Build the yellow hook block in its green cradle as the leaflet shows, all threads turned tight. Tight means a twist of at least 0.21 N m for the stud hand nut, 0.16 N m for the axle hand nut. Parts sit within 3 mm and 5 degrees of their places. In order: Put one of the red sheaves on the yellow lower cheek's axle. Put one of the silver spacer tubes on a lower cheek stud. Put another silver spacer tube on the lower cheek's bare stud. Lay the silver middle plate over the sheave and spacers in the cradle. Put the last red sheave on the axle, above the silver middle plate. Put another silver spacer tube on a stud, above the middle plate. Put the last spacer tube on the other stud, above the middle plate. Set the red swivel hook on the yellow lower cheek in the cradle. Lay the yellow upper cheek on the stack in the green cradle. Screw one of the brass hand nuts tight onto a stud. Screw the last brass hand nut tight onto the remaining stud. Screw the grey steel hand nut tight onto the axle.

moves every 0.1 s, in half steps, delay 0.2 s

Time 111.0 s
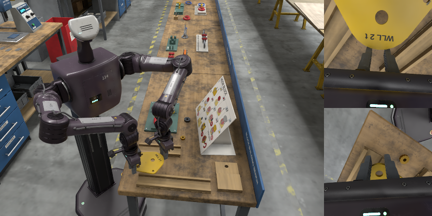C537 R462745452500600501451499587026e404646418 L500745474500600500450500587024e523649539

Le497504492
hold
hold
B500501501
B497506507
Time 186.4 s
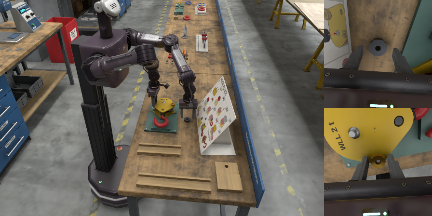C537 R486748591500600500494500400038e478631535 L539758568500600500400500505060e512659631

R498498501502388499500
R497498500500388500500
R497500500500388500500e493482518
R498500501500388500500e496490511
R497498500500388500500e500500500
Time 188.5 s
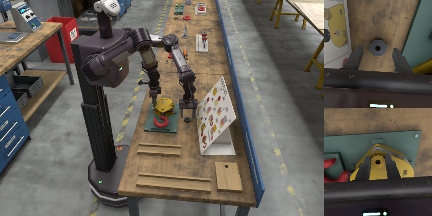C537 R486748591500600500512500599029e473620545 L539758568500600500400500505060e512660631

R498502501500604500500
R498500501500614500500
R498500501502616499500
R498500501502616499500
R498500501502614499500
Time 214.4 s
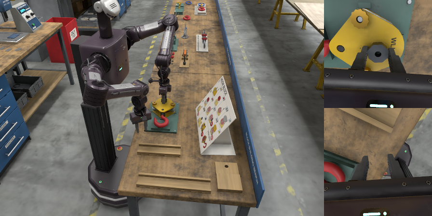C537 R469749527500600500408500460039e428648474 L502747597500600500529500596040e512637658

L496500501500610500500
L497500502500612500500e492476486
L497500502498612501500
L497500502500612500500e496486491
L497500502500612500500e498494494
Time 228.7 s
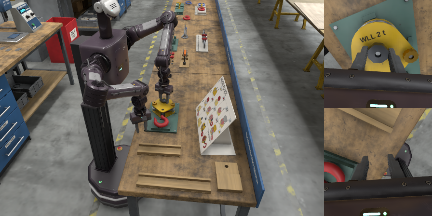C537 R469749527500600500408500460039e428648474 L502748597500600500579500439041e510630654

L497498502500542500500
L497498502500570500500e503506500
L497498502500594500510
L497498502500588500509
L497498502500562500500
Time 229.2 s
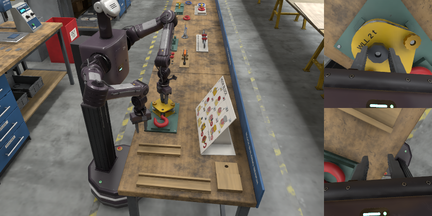C537 R469749527500600500408500460039e428648474 L502748597500600500536500407041e510629653

L497498502500510500500
L500500500500460500500
L501500502498422501500
L500500503500398500500
L500498503500390500500
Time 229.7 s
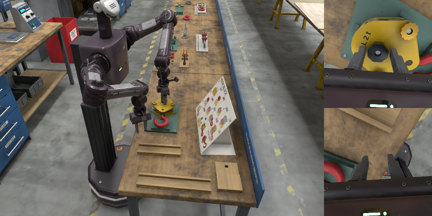C537 R469749526500600500408500460039e428648474 L502748597499600500541500409050e510630654

L498498501500390500500
L497500502500390500500e508524514
L498500501500388500500
L498498501500388500500
L500500503500390500500
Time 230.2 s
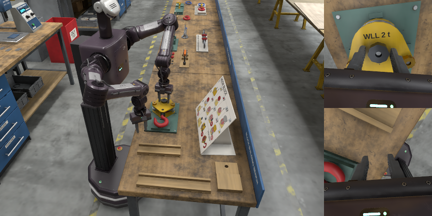C537 R469749527500600500408500460039e428648474 L502748597499600500600501490050e512637658

L500500503500390500500e504522509
L498498501500390500500
L497498502500390500500
L497500502500388500500
L500500503500388500500e502518503
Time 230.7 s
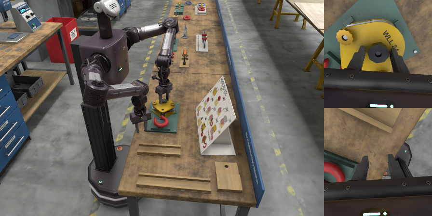C537 R469749527500600500408500460039e428648474 L502748597500600499558501582050e514644662

L500498503500388500500
L498498501500390500500
L498500501500390500500
L500500503500388500500
L498500501500388500500e502502499
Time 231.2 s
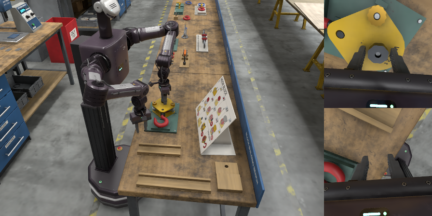C537 R469749527500600500408500460039e428648474 L502748597500600499457501590050e514650664

L498500501500390500500e501490494
L498498501500390500500
L497498502501390502500e501504502
L500498503498392501483e498492494
L500498503500410500500
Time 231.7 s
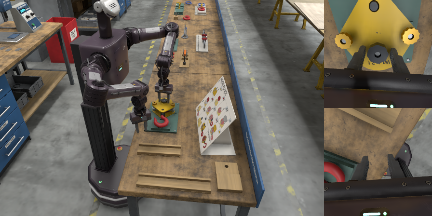C537 R469749527500600500408500460039e428648474 L502748597500600500400500507050e514652664

L497500502500434500500
L497502502500462500500
hold
hold
L497502502498528501500
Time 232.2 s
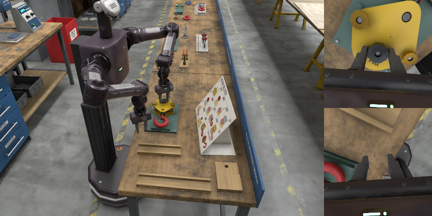C537 R469749527500600500408500460039e428648474 L502748597500600500410500456042e515652664

L497502502498558501500e498488494
L497502502500584500500
L497502502500604500500
L497502502500612500500e498478491
L497502502500614500500
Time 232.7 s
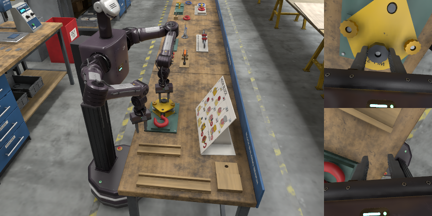C537 R469749527500600500408500460039e428648474 L502748597500600500401500512041e514649663

L497502502500616500500
L497502502500610500500e497476490
L497502502500582500500
L498502501500554500500
L498502501500542500500
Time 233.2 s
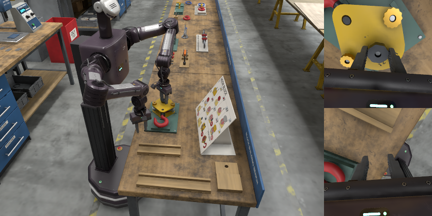C537 R469749527500600500408500460039e428648474 L502748597500600500453500589041e513643661

L498502501499540498500
L498502501499540498500
L498502501500544500500
L497502502500570500500e497484490
L497502502500594500500
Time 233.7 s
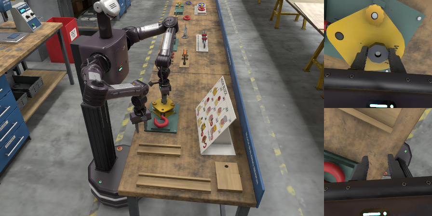C537 R469749527500600500408500460039e428648474 L502748597500600500490500600041e513641660

L497502502500590500500
L498502501500572500500
L498502501500552500500e497486490
L498502501499540498500
L498502501500534500500
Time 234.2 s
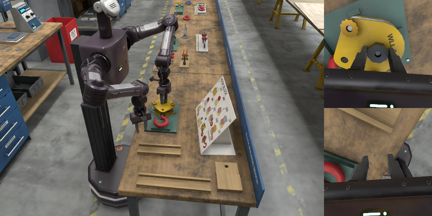C537 R469749527500600500408500460039e428648474 L502748597500600500560500580041e512636657

L497502502500532500500
L498502501500524500500
L498502501500516500500
L498498501500496500500
hold
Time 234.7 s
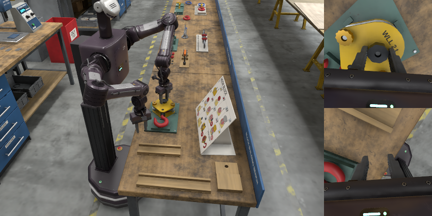C537 R469749527500600500408500460039e428648474 L502748597500600500575500566041e512635656

hold
hold
hold
L498498501500510500500
L498498501500518500500
L498498501500520500500
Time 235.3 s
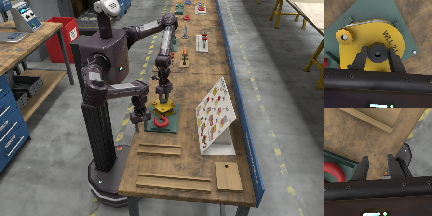C537 R469749527500600500408500460039e428648474 L502748597500600500575500567041e512635657

L498498501500516500500
hold
hold
L498498501500510500500
L498498501500520500500
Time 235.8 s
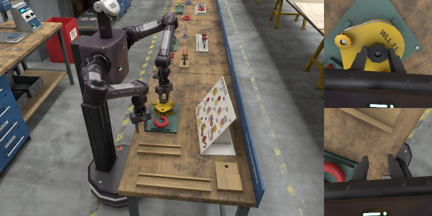C537 R469749527500600500408500460039e428648474 L502748597500600500581500558041e511634656

L498498501500524500500
L498498501500524500500
L498498501500524500500
L498498501500524500500
L498498501499524498500
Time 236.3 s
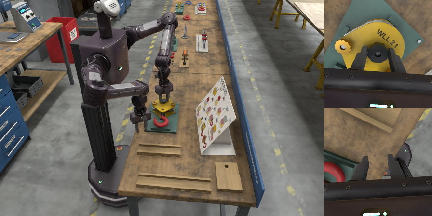C537 R469749527500600500408500460039e428648474 L502748597500600500592500540041e511633655

L498498501499524498500
L498498501500524500500e497490492
L498498501500524500500
L498498501500524500500
L498498504500524500500
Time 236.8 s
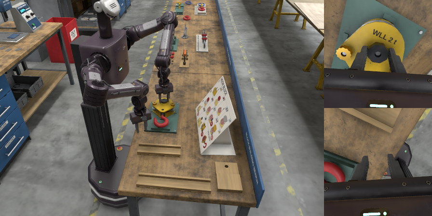C537 R469749527500600500408500460039e428648474 L502748597500600500598500518042e510631654

L498498504500524500500
L498498504500522500500
L498500501500512500500
L498500501500504500500
hold
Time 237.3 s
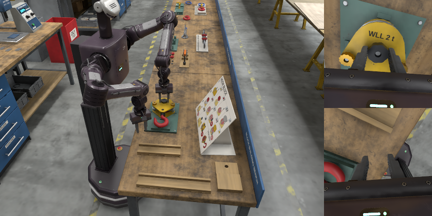C537 R469749527500600500408500460039e428648474 L502748597500600500600500501041e510630653

hold
L498500501498516501500
L498500501498528501500
L498500501500534500500e502504499
L498500501500534500500e505510506
L497500502500534500500
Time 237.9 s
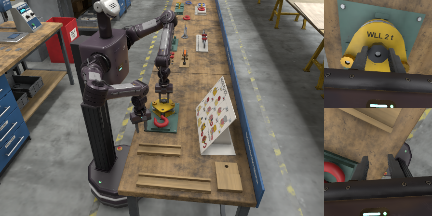C537 R469749527500600500408500460039e428648474 L502748597500600500599500488041e510630653

L500500503500490500500e499498496
hold
L500498503
hold
hold
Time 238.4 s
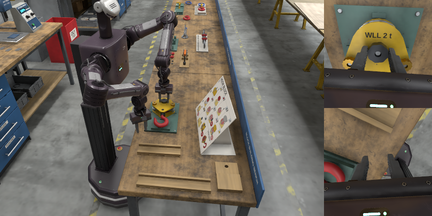C537 R469749527500600500408500460039e428648474 L502748597500600500599500484041e510630653

L498498501500508500500
L498498501500518500500
L500498503500522500500
L500498503500518500500
L500498503500512500500
